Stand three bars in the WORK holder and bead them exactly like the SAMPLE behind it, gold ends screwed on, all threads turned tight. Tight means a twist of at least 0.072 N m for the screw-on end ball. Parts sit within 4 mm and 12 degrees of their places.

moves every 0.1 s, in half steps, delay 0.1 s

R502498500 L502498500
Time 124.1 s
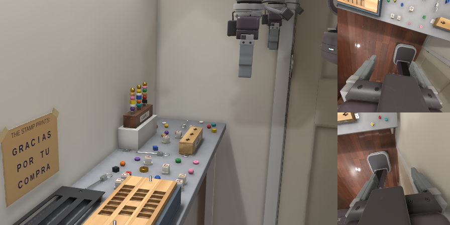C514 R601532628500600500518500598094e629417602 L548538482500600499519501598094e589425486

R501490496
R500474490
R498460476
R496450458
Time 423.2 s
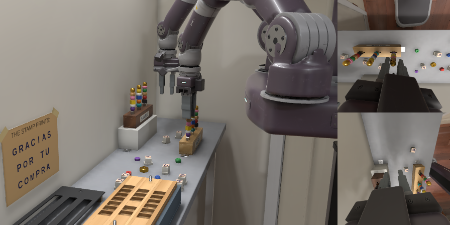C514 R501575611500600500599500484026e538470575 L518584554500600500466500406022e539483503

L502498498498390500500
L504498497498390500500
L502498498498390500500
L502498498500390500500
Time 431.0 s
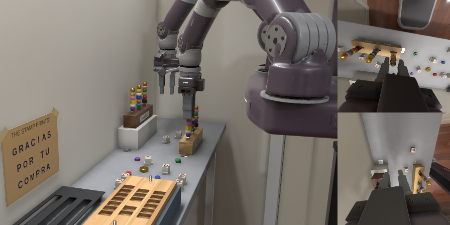C514 R501575611500600500599500484026e538470575 L518584554500600499472499404027e539483503

L510430476
L517416455
L522416436500500500500
L527430425500500500500
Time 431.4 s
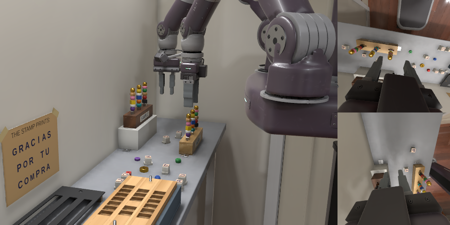C514 R501575611500600500599500484026e538470575 L520570549500600500472500404061e542472497

L524452432500500500500
L520472446
L515488465
L509502478
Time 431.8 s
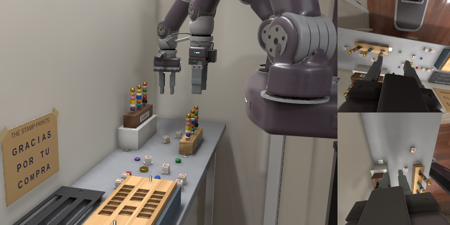C514 R501574611500600500599500484026e538470575 L525559536499600501472501404061e546459484

L504506487
L503504493
hold
L502500498
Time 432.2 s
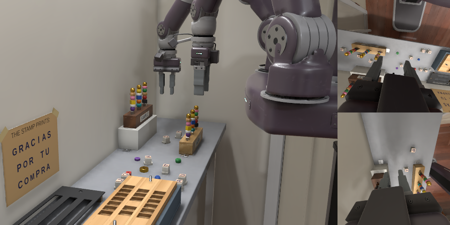C514 R501575611500600500599500484026e538470575 L526560533500600500472500404061e547458483

hold
hold
hold
hold
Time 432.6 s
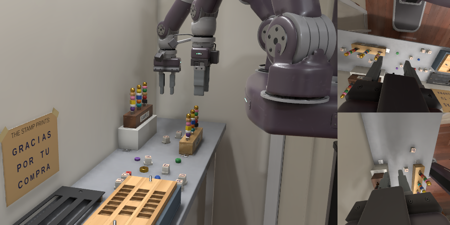C514 R501575611500600500599500484026e538470575 L526560533500600500472500404061e547458483

hold
hold
hold
hold
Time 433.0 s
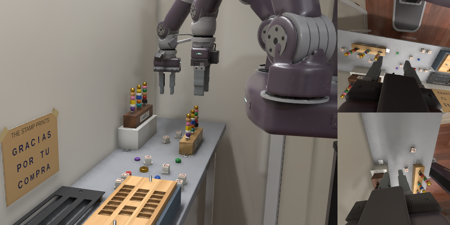C514 R501574611500600500599500484026e538470575 L526560533500600500472500404061e547458483

done
